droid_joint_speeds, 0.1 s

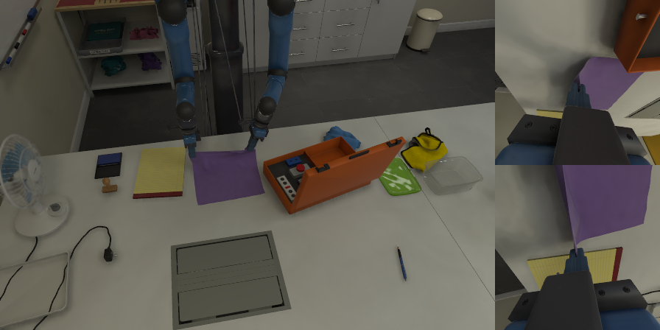R joints 0 -14 123 0 -103 -90, 364 -218 100, 11 0 -99, 99 0 11, 2. L joints -21 -12 118 16 -92 113, 359 42 92, 10 -33 -94, 99 1 11, 2. Torso joints 701. Base. Camera 1445 -150 1182, -67 11 -74, 17 99 0

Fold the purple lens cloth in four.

[-0.02, 0.40, -0.32, -0.01, -0.31, -0.03, 0.97, 0.16, 0.30, -0.22, 0.13, -0.27, -0.06, 0.99, 0.000, 0.000, 0.000, 0.00]
